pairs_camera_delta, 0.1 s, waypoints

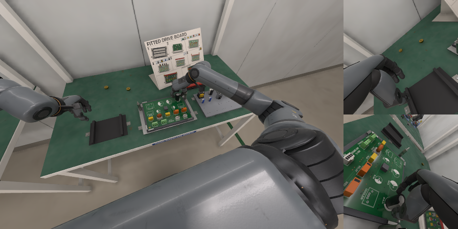R 35 -122 718, -5 40 92, -100 4 -7, 21, tips 16 20 123, 26 71 125, 6 44 66, -13 42 59. L -387 -3 518, 0 55 83, 31 79 -53, 35, tips 17 -21 124, 26 -72 125, 6 -72 125, -13 -40 66. Base. Head -21 56. Camera 578, 0 -56 -83

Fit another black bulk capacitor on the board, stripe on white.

R: position x=+0 y=-6 z=-9 rotation rx=+0.0 ry=+0.2 rz=+0.3 grip=-1 thumb thumb_x=+1 thumb_y=+1 thumb_z=+0 index index_x=+0 index_y=+0 index_z=+0 middle middle_x=+0 middle_y=+0 middle_z=+7 ring ring_x=+0 ring_y=-2 ring_z=+6 | L: thumb thumb_x=+0 thumb_y=-1 thumb_z=+0 index index_x=+0 index_y=+1 index_z=+0 middle middle_x=+0 middle_y=+1 middle_z=+0 ring ring_x=+0 ring_y=+0 ring_z=-1 | base forward=+0 left=+0 turn_left=+0.0 | head pan=+0.1 tilt=+0.0
